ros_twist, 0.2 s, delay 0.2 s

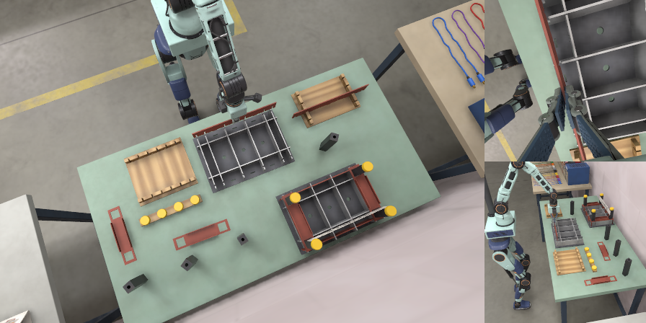R 432 28 947, 0 1 -100, 100 -1 -1, 3. Base. Camera 824 -124 2031, -20 10 -98, 38 92 2

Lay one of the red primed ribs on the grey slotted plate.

twist: {linear: {x: -0.002, y: 0.000, z: -0.003}, angular: {x: 0.00, y: 0.00, z: 0.00}}
gripper: {position: 0.000}
cmd_vel: {linear: {x: 0.000, y: 0.000}, angular: {z: 0.00}}
